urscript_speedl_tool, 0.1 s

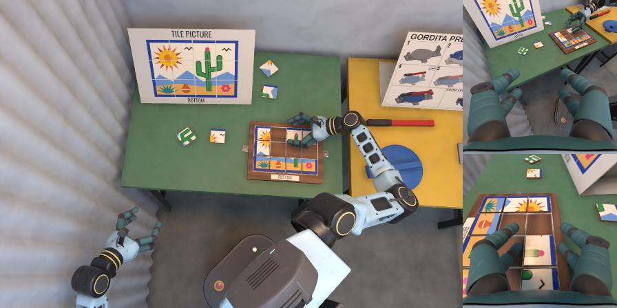R 229 1322 477, -82 57 5, 7 0 100, 61, tips 19 -39 131, 19 38 131, -19 39 131, -19 -39 131. L -239 1103 129, 42 57 70, 86 0 -51, 61, tips 19 39 131, 19 -38 131, -19 -39 131, -19 39 131. Base. Camera 1368, 0 96 29, 100 0 0

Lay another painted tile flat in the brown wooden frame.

speedl(in_tool([0.162, -0.012, 0.114, 0.00, -0.05, 0.00]), a=5) # right
rq_move(115) # right
set_thumb([0.000, 0.000, 0.000]) # right
set_index([0.000, 0.000, 0.000]) # right
set_middle([0.000, 0.000, 0.000]) # right
set_ring([0.000, 0.000, 0.000]) # right
speedl(in_tool([0.000, 0.000, 0.000, 0.00, 0.00, 0.00]), a=5) # left
rq_move(115) # left
set_thumb([0.000, 0.000, 0.000]) # left
set_index([0.000, 0.000, 0.000]) # left
set_middle([0.000, 0.000, 0.000]) # left
set_ring([0.000, 0.000, 0.000]) # left
set_base([0.000, 0.000, 0.00])
